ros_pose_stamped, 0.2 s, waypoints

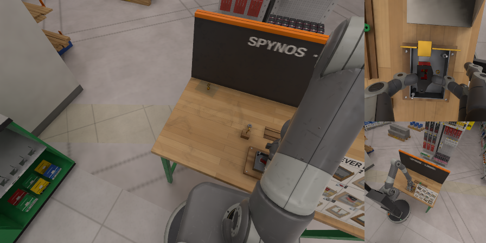R 411 -164 916, 0 -13 -99, -100 9 -1, 30, tips 0 -28 158, 30 100 174, 0 25 160, -30 101 174. Base. Head 17 58. Camera 7 177 1735, 51 16 -84, 29 -96 0
pose: {position: {x: 0.4107, y: -0.1637, z: 0.9163}, orientation: {x: 0.674, y: -0.736, z: 0.047, w: 0.045}}
gripper: {position: 0.0297}
thumb: {thumb_x: 0.0000, thumb_y: -0.0284, thumb_z: 0.1583}
index: {index_x: 0.0303, index_y: 0.1004, index_z: 0.1736}
middle: {middle_x: 0.0000, middle_y: 0.0246, middle_z: 0.1602}
ring: {ring_x: -0.0303, ring_y: 0.1010, ring_z: 0.1736}
base: {forward: 0.0000, left: 0.0000, turn_left: 0.000}
head: {pan: 0.297, tilt: 1.004}

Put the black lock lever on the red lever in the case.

pose: {position: {x: 0.4094, y: -0.1631, z: 0.9122}, orientation: {x: 0.672, y: -0.737, z: 0.046, w: 0.050}}
gripper: {position: 0.0151}
thumb: {thumb_x: 0.0000, thumb_y: -0.0250, thumb_z: 0.1570}
index: {index_x: 0.0303, index_y: 0.1003, index_z: 0.1737}
middle: {middle_x: 0.0000, middle_y: 0.0193, middle_z: 0.1582}
ring: {ring_x: -0.0303, ring_y: 0.1007, ring_z: 0.1738}
